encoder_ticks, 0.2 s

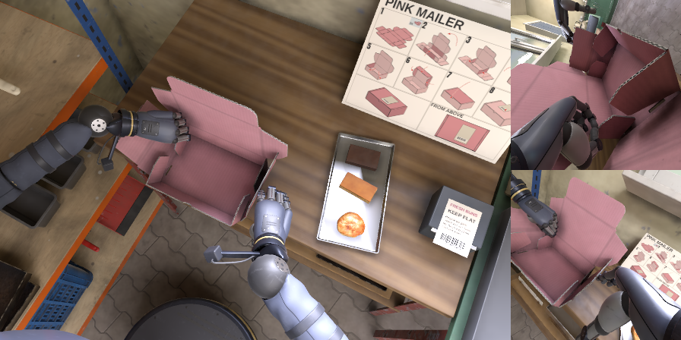R joints 37 46 -63 124 19 -59 61, 476 -85 117, 14 23 -96, 94 27 20, 96, tips 15 -12 123, 21 104 125, 4 106 126, -12 106 122, -28 105 102. L joints 28 42 -36 87 83 -41 -85, 605 211 67, 59 -5 -81, -12 98 -15, 0, tips 17 -40 103, 20 -52 105, 7 -44 68, -10 -41 60, -22 -41 55. Torso joints 767. Base. Camera 289 -228 981, 31 22 -93, 46 -89 -6
2467,2572,1332,3457,2265,1371,2742,96,15,-12,123,21,104,125,4,106,126,-12,106,122,-28,105,102,2366,2529,1636,3038,2987,1577,1085,0,17,-40,103,20,-52,105,7,-44,68,-10,-41,60,-22,-41,55,767,0,0,2048

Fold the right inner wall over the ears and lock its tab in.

2400,2430,1292,3443,1969,1203,2849,96,15,-12,123,21,107,124,4,105,126,-12,107,122,-28,104,102,2364,2520,1634,3016,2994,1578,1063,0,18,-39,105,20,-52,107,7,-44,67,-10,-42,60,-21,-41,54,766,0,0,2048
